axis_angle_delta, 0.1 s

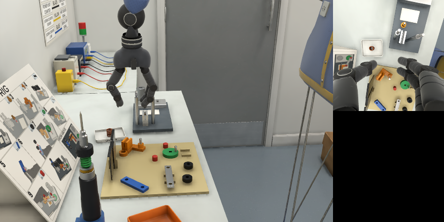R 729 -40 141, 4 -11 -99, -98 -19 -2, 53, tips 0 -42 177, 15 34 178, -15 34 178. Camera 622 989 520, 0 -93 -38, -100 0 -1

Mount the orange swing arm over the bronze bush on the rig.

position: 0.3 2.5 0.7; rotation: -0.04 -0.05 1.00 24.6; gripper: 4.5; thumb: 0.0 0.3 -0.1; index: 0.0 -0.4 -0.1; middle: 0.0 -0.4 -0.1
